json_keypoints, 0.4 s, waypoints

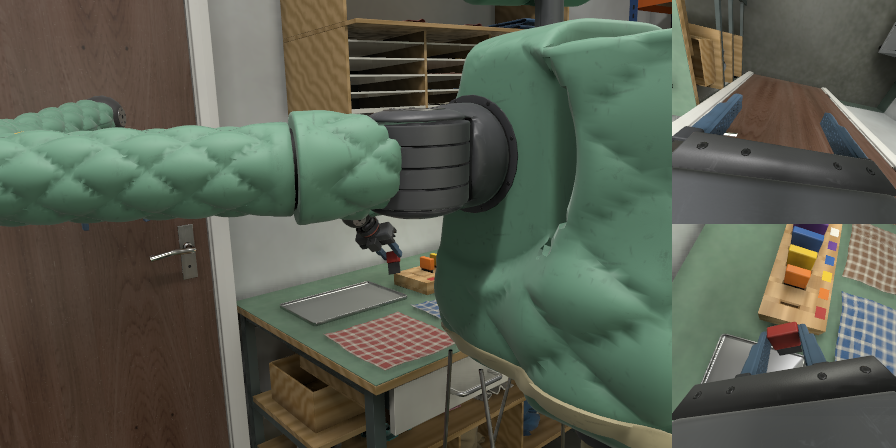R 818 -316 924, 9 -68 -73, -88 -40 26, 39. L 755 467 1159, 0 0 -100, 0 100 0, 110. Base. Camera -430 707 1346, 82 -54 -19, -56 -83 -6
{"right": {"points": [806.6, -235.1, 1012.0, 843.3, -304.5, 916.6, 791.8, -328.2, 932.1]}, "left": {"points": [755.3, 467.4, 1279.1, 755.1, 532.2, 1159.0, 755.1, 402.2, 1159.2]}, "base": [0.0, 0.0, 0.000]}

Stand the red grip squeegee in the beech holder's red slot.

{"right": {"points": [811.6, -272.8, 979.2, 829.9, -372.1, 913.5, 809.2, -375.2, 915.8]}, "left": {"points": [755.1, 467.0, 1278.9, 754.9, 532.0, 1158.9, 755.0, 402.0, 1158.9]}, "base": [0.1, 0.2, 0.000]}
